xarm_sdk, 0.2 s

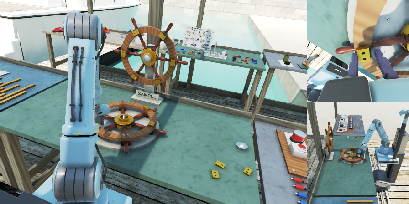R 415 204 73, 0 0 -100, 87 -50 0, 37. Base. Camera -251 -288 651, 84 26 -48, 34 -94 8
arm.set_servo_cartesian([414.9, 204.1, 72.7, 180.0, 0.1, 60.0])
arm.set_gripper_position(435)
base.move(0.0, 0.0, 0.0)

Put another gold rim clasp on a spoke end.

arm.set_servo_cartesian([413.5, 205.8, 74.7, 180.0, 0.1, 60.0])
base.move(0.0, -0.1, 0.0)
